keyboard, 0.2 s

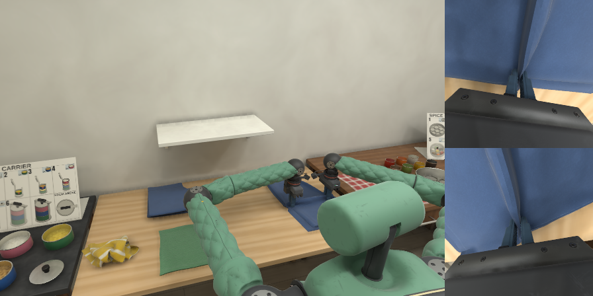R 529 830 1204, -1 100 -1, -25 0 97, 10. L 332 831 1153, 0 100 0, 25 0 -97, 7. Base. Camera 850, -1 41 91, 100 2 0

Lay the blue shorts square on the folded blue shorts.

R> r13 i1 x4 L> r13 i1 x3
